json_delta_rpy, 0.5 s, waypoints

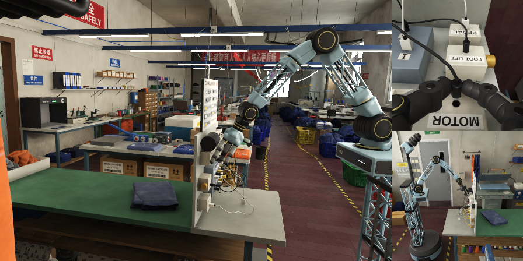R 804 19 342, 43 -8 -90, 19 98 1, 9, tips 0 -18 176, 30 95 176, 0 14 176, -30 95 176. Base. Camera 876 1412 702, 4 -99 -15, -100 -5 3

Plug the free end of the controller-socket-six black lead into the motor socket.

{"arm": {"position": {"x": 11.3, "y": -0.8, "z": 1.7}, "rotation": {"roll": 0.3, "pitch": 1.0, "yaw": -1.0}, "grip": 0.00, "thumb": {"thumb_x": 0.0, "thumb_y": 21.4, "thumb_z": -9.4}, "index": {"index_x": 0.0, "index_y": 0.4, "index_z": -0.2}, "middle": {"middle_x": 0.0, "middle_y": -30.9, "middle_z": -17.0}, "ring": {"ring_x": 0.0, "ring_y": -0.2, "ring_z": 0.1}}}
